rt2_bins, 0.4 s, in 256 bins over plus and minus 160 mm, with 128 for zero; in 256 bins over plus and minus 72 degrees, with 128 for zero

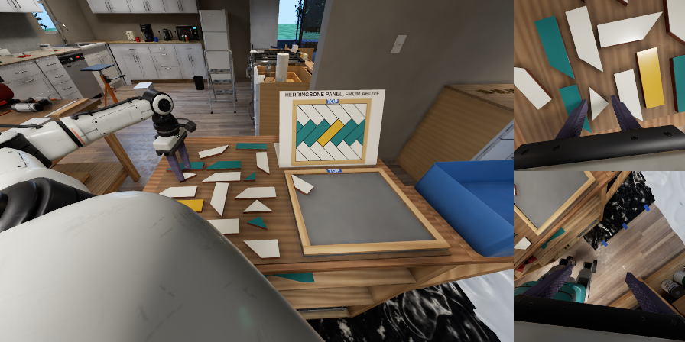R 299 -222 308, 0 0 -100, 0 -100 0, 128. L 272 605 52, 0 0 -100, -74 -67 0, 57. Base. Head 46 42. Camera 128 60 494, 52 53 -67, 72 -70 0

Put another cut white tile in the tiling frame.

0 128 128 128 128 128 128 0 121 134 121 128 128 122 141 128 128 128 128 128
